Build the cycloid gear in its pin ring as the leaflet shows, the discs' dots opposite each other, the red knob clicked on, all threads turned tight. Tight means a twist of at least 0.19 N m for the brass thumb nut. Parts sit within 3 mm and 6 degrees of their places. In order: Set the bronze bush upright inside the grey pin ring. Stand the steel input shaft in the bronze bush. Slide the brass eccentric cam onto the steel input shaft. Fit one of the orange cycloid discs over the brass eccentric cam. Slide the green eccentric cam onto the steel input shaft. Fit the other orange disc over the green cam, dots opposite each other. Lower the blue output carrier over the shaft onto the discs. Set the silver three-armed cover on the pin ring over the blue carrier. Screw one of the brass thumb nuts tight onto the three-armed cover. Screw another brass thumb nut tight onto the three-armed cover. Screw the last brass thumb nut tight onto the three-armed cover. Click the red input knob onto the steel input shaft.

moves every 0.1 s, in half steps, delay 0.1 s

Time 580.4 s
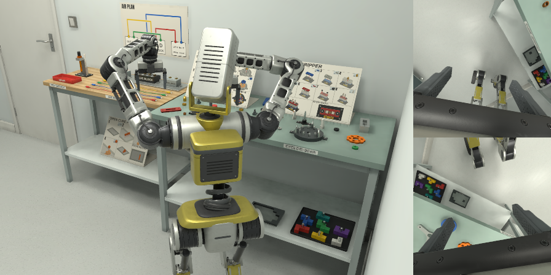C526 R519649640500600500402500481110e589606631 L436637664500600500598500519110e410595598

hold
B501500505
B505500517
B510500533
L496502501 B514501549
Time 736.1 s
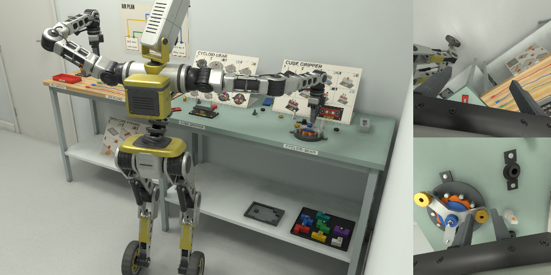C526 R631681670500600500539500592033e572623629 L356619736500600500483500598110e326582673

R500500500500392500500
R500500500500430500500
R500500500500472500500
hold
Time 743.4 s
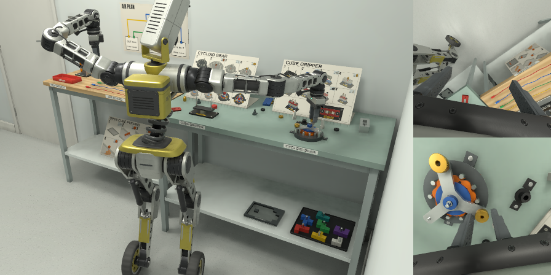C526 R631681670500600501478499597034e572623629 L356619736500600500483500598110e326582673

R500500500500496500500
hold
hold
R500500500500500500466
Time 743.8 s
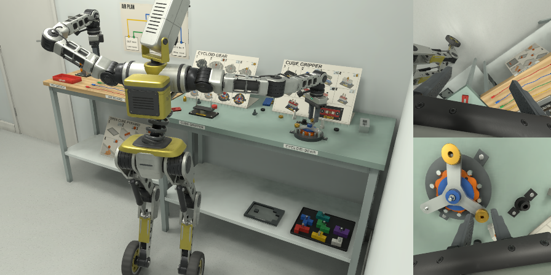C526 R631681670500600500466500594034e572623629 L356619736500600500483500598110e326582673

hold
hold
hold
R500500500500508500500
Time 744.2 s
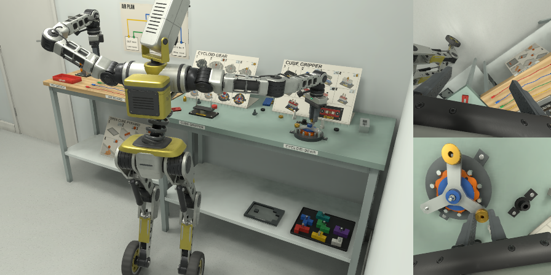C526 R631681670500600500466500594024e572623629 L356619736500600500483500598110e326582673

R500500500500548500500
R500500500500592500500
R500500500500614500500
R500500500500616500500
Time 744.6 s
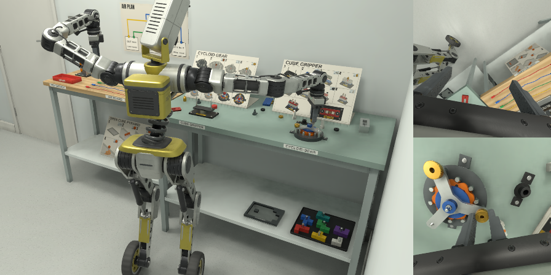C526 R631681670500600500510500599024e572623629 L356619736500600500483500598110e326582673

R500500500500616500500
R500500502500618500500
R500500502500618500500
R500500502500618500500
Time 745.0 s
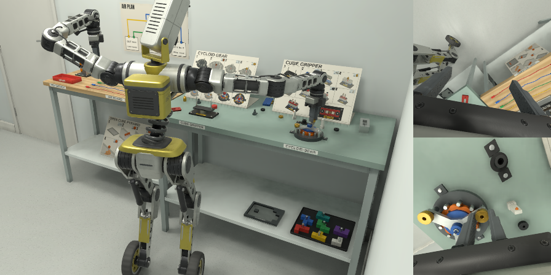C526 R631681670500600500582500557024e572623629 L356619736500600500483500598110e326582673

R500500502500618500500
R500500502500618500500
R500500502500618500500
R500500502500618500500
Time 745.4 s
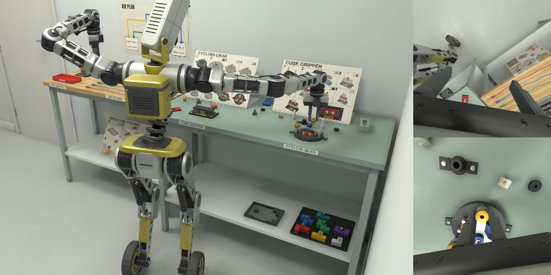C526 R631681670500600500597500475024e572623629 L356619736500600500483500598110e326582673

R502500502500618500500
R502500502500618500500
R502500502500618500500
R502500502500618498500
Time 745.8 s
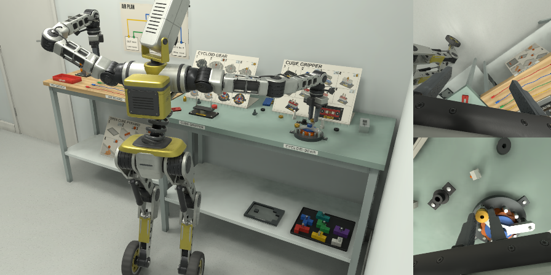C526 R631681670499600500544500410024e572624629 L356619736500600500483500598110e326582673

R502500502500618498500
R502500502500618498500
R502502502500618498500
R502502500500618498500
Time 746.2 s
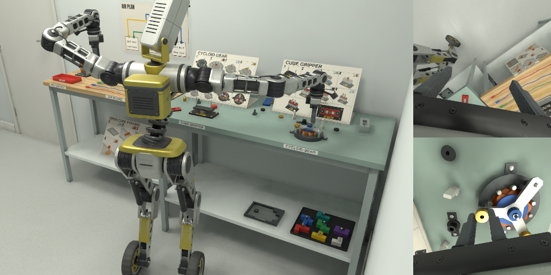C526 R631681670500600500460500408024e572624629 L356619736500600500483500598110e326582673

R502502500500618500500
R502502500500618500500
R502502500500618500500
R502502500500618500500
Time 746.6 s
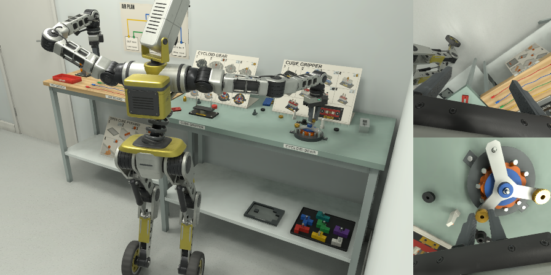C526 R631681670500600500404500471024e572624629 L356619736500600500483500598110e326582673

R502502500500618500500
R500502500500610500500
R500502500500570500500
R500502500500526500500
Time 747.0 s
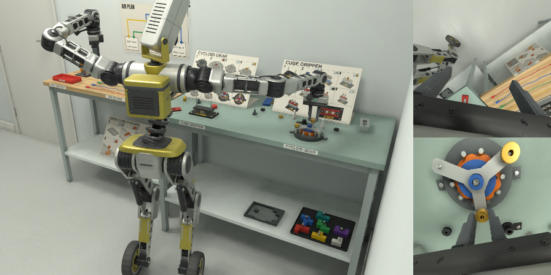C526 R631681670500600500409500542024e572624629 L356619736500600500483500598110e326582673

hold
hold
R500502500500500500510
R500502500500500500509
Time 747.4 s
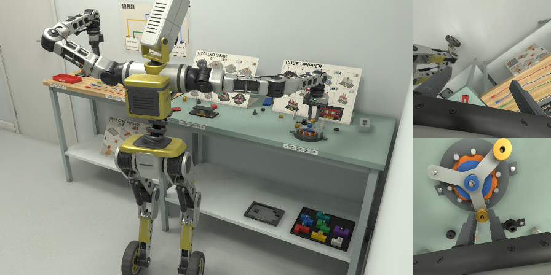C526 R631681670500600500415500553025e572624629 L356619736500600500483500598110e326582673

hold
hold
R500498500500492500500
R502498500500454500500
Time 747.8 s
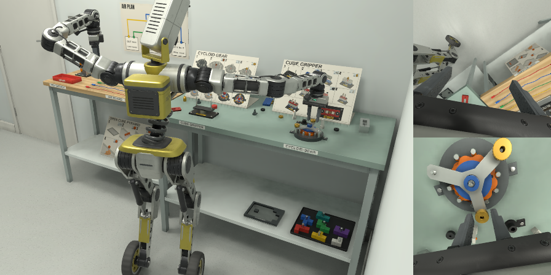C526 R631681670500600500415500552033e572624629 L356619736500600500483500598110e326582673

R502500500500414500500
R500500500500392500500
R500500500500388500500
R500500500500388500500
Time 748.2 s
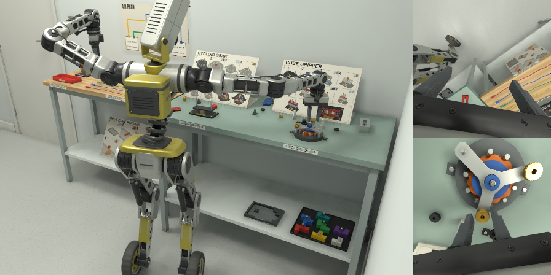C526 R631681670500600500400500492033e572624629 L356619736500600500483500598110e326582673

R500500500500388500500
R500500500500388500500
R500500500500388500500
R500500500500388500500
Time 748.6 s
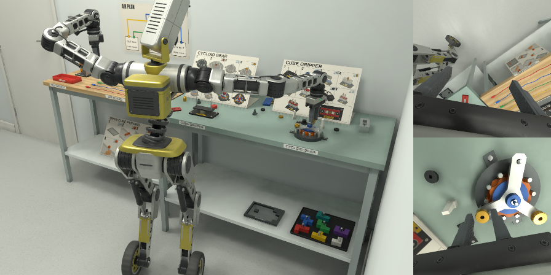C526 R631681670500600500438500422033e572624629 L356619736500600500483500598110e326582673

R500500500500388500500
R500500500500388500500
R500500500502388500500
R500500500502388500500
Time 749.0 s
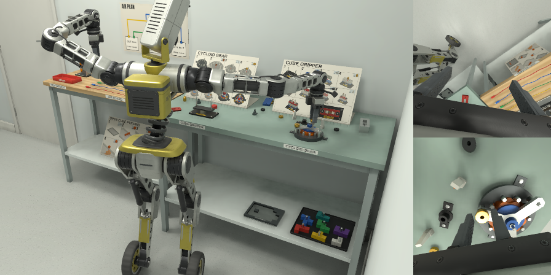C526 R631681670500600500515500401033e572624629 L356619736500600500483500598110e326582673

R500500500500388500500
R500500500500388500500
R500500502500388500500
R500500500500388498500
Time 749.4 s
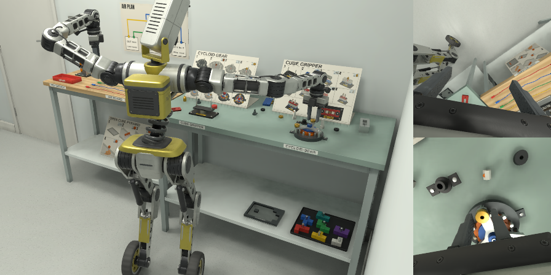C526 R631681670500600500583500444033e572624629 L356619736500600500483500598110e326582673

R500500500500388500500
R500500500500388500500
R500500502500388500500
R500500500500386500500
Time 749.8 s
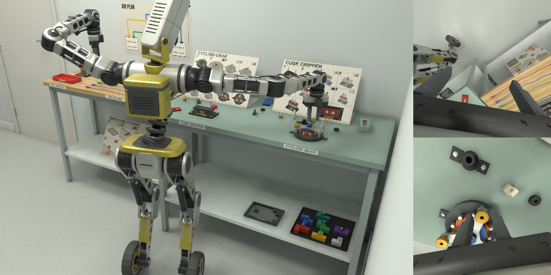C526 R631681670500600500598500522033e572624629 L356619736500600500483500598110e326582673

R500500500500386500500
R500500500500388500500
R500500498500396500500
R500500498500434500500
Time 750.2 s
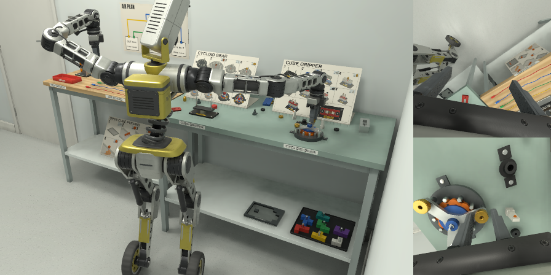C526 R631681670500600500550500587033e572624629 L356619736500600500483500598110e326582673

R500500500
R500500500498496500500
hold
hold
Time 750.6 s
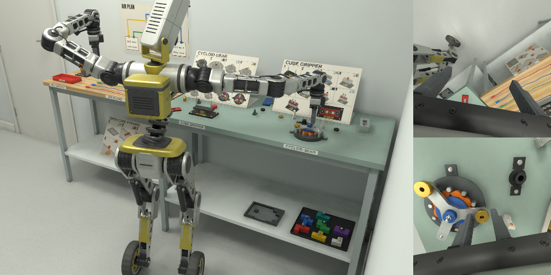C526 R631681670500600500532500595033e572624629 L356619736500600500483500598110e326582673

R500500500500500500467
hold
hold
hold
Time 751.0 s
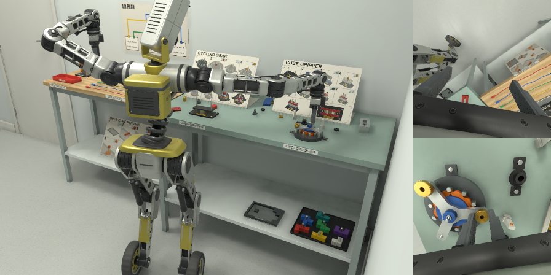C526 R631681670500600500532500595024e572624629 L356619736500600500483500598110e326582673

R500500500500508500500
R500500502502546500500
R500500502502588500500
R500500502502608500500
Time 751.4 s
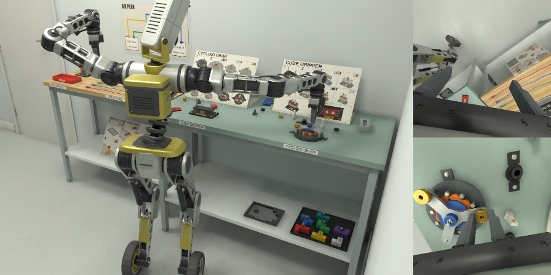C526 R631681670500600500552500585024e572624629 L356619736500600500483500598110e326582673

R500500502502612500500
R500500502502612500500
R500500502500612500500
R500500502500612500500
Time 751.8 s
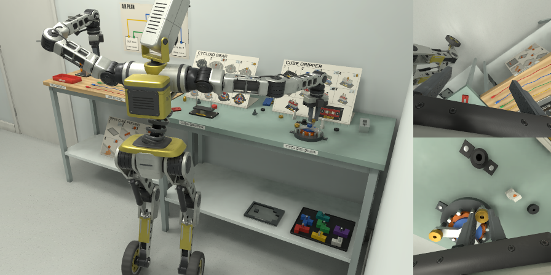C526 R631681670500600500598500520024e572624629 L356619736500600500483500598110e326582673

R500500502500612500500
R500500502502612500500
R502500502502612498500
R502500502500612500500
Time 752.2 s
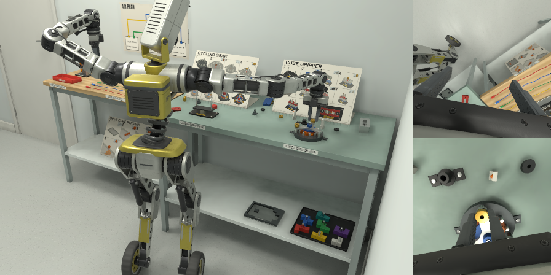C526 R631681670500600500582500442024e572624629 L356619736500600500483500598110e326582673

R502500502500612500500
R502500502500612500500
R502500502500612498500
R502500502500612498500
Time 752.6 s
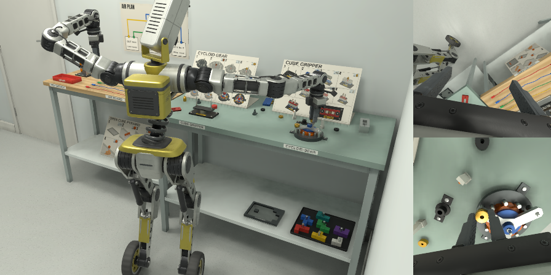C526 R631681670499600500513500401024e572624629 L356619736500600500483500598110e326582673

R502500502500614498500
R502500500500614500500
R502500500500614500500
R500498500500616500500
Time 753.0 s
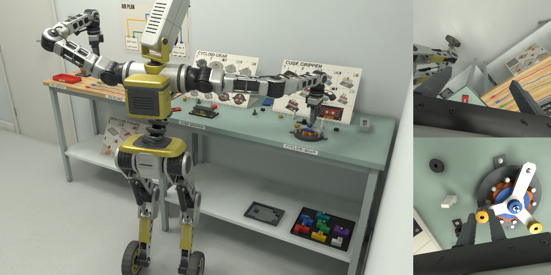C526 R631681670500600500438500422024e572624629 L356619736500600500483500598110e326582673

R500498502500616500500
R502500502500614500500
R502500500500616500500
R502500500500616498500
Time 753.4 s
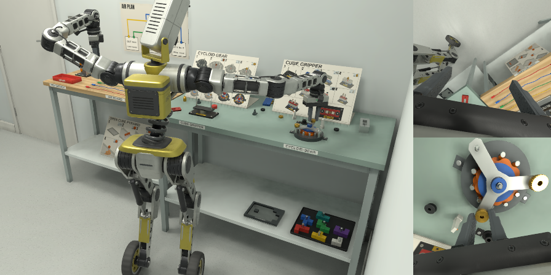C526 R631681670500600500400500493025e572624629 L356619736500600500483500598110e326582673

R502500500500606498500
R500500500500570500500
hold
hold
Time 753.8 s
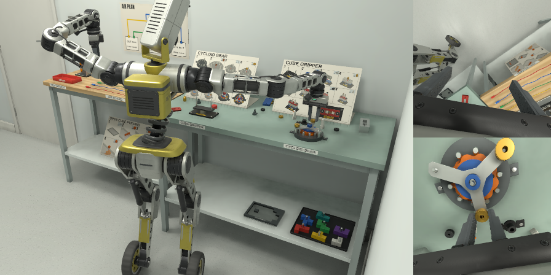C526 R631681670500600500414500551024e572624629 L356619736500600500483500598110e326582673

hold
R500500498500502500510
hold
R500500500500502500500
hold
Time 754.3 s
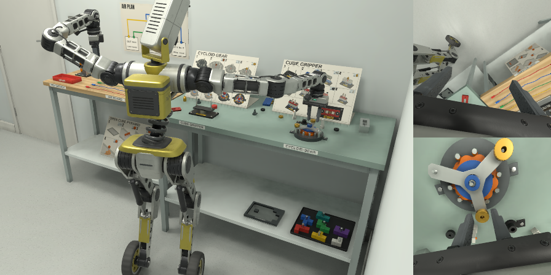C526 R631681670500600500414500551034e572624629 L356619736500600500483500598110e326582673

R497484505500494500500
R492456510500484500500
R482444525500458500509
R467456546500426500500
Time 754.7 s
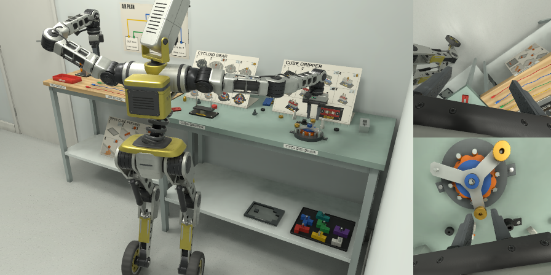C526 R630677671500600500412500547034e572623629 L356619736500600500483500598110e326582673

R457478558500404500500
R457494558500398500500
R459506554500396500500
R462510551500396500500
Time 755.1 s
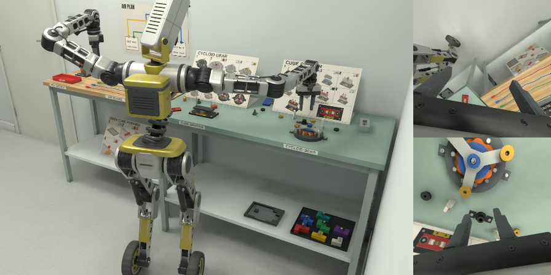C526 R623671682501600500401501486043e572625631 L356619736500600500483500598110e326582673

R462512551500396500500
R464512551500396500500
R464512551498396500500
R462512551498398500500
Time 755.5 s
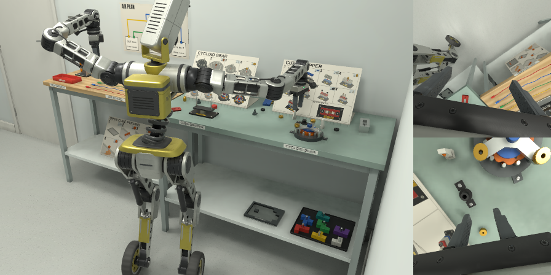C526 R615673693501600500439501421043e572628636 L356619736500600500483500598110e326582673

R459512554500398500500
R457514558500396500500
R458512560500408502500
R459512556500430500500
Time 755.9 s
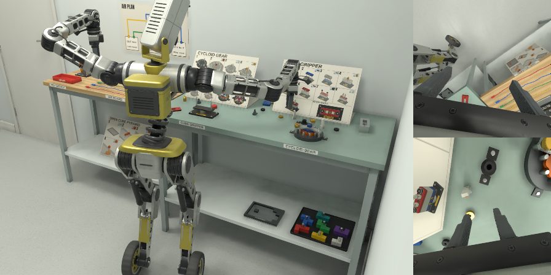C526 R607676705500600500510500400043e572633643 L356619736500600500483500598110e326582673

R470510540500456500500
R487504519
hold
R500500500
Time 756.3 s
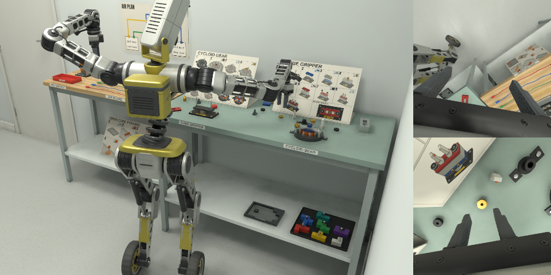C526 R601678714500600499544499410043e570635649 L356619736500600500483500598110e326582673

R500500500502500500500
R500500500
hold
R500510500500478500500
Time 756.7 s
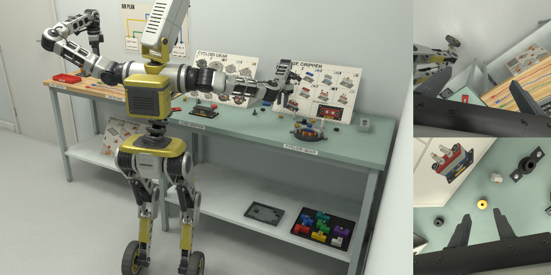C526 R601678714500600500544500410043e570635649 L356619736500600500483500598110e326582673

R500526500500438500500
R500536500498408500500
R502536500500398500500
R500536500500400500500
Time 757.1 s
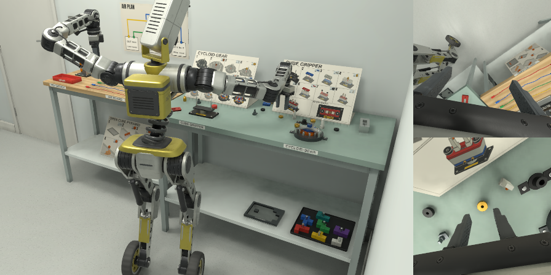C526 R601682714500600500575500434043e570636649 L356619736500600500483500598110e326582673

R500542498500412500500
R500544500500438500500
R500538500500470500500
R500526500500492500460
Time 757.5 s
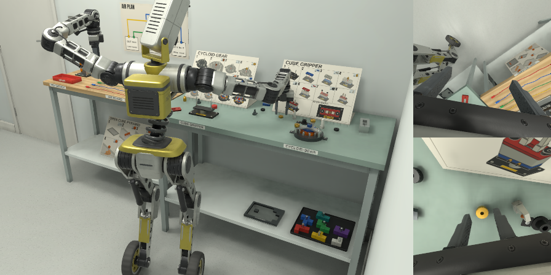C526 R601691713500600500599500490043e570637648 L356619736500600500483500598110e326582673

R500512500500500500460
R500502500500500500470
hold
hold
hold
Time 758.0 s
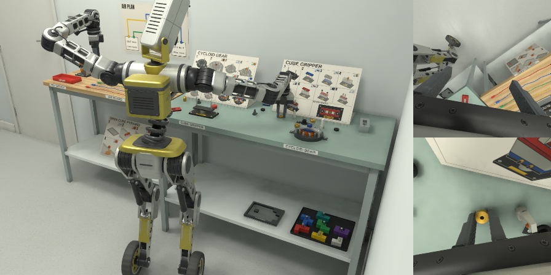C526 R601694713500600500600500494023e570638648 L356619736500600500483500598110e326582673

R500472500
R503440495
R511410480502490500500
R519404458500478500500
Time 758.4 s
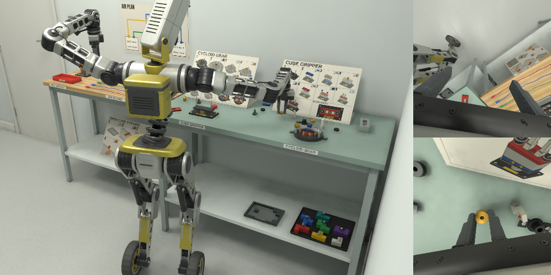C526 R601686713500600500600500494023e570636648 L356619736500600500483500598110e326582673

R532424427500458500500
R544454405500440500500
R550478394500428500500
R550492392498420500500
